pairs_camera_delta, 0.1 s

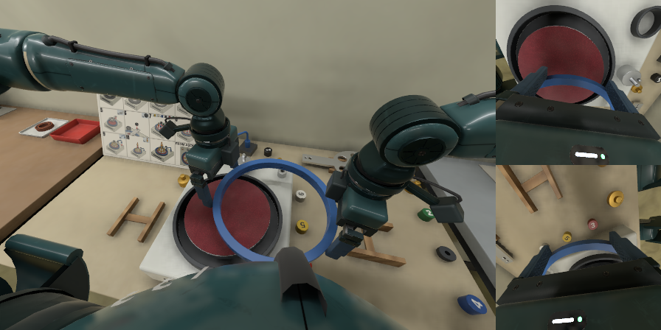R 169 109 346, -2 70 72, -40 65 -65, 110. L -59 38 415, 4 71 70, 40 -65 64, 110. Base. Head 12 45. Camera 1266, 0 -71 -71

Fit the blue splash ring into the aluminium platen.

R: position x=-50 y=-2 z=+5 rotation rx=+1.0 ry=-0.4 rz=+2.5 | L: position x=-32 y=+0 z=+3 rotation rx=-1.0 ry=+1.8 rz=-0.4 | base forward=+0 left=+0 turn_left=+0.0
